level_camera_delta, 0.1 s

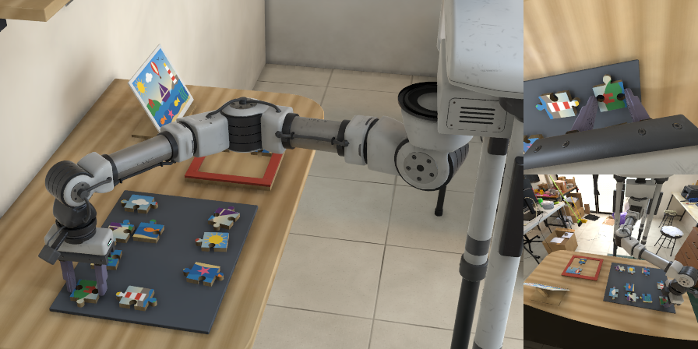R -337 1004 1179, 0 100 -1, -98 0 18, 48. Base. Camera 1030, -1 54 84, 100 2 0

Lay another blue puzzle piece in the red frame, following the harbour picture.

R501483503500500500490
